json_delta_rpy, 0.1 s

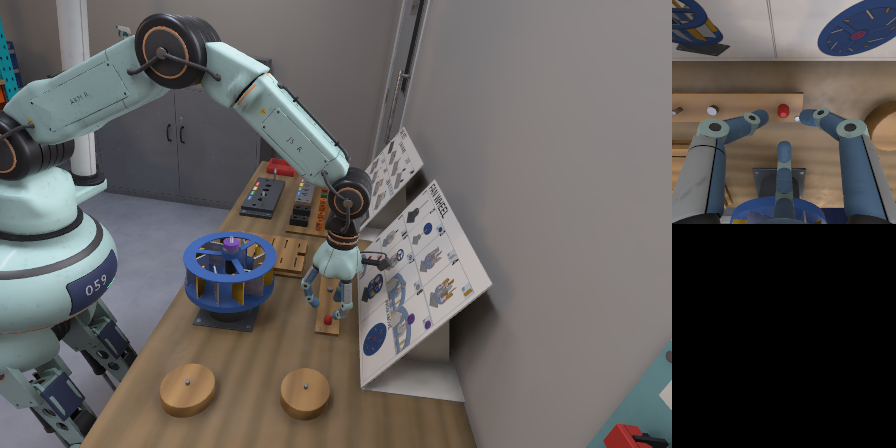R 593 -6 62, -1 0 -100, -42 -91 0, 42, tips 0 -29 147, 25 14 147, -25 15 146. Base. Camera 607 -606 569, -4 88 -47, 98 12 14

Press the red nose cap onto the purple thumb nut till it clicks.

{}
